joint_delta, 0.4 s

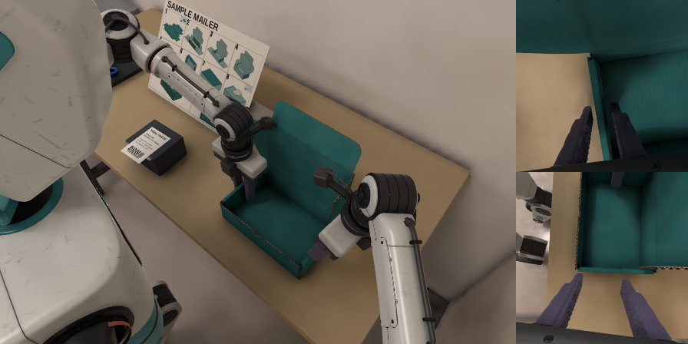R joints 77 52 -65 106 94 -92 -41, 455 -192 150, 4 27 -96, 100 6 5, 60. L joints 98 23 -110 101 89 -72 87, 448 73 42, 8 1 -100, 16 -99 0, 30. Torso joints 312. Base. Camera 144 -365 790, 39 49 -78, 78 -62 0

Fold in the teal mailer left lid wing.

R544278393481403450883504 L555522533520552459461526 B500500500
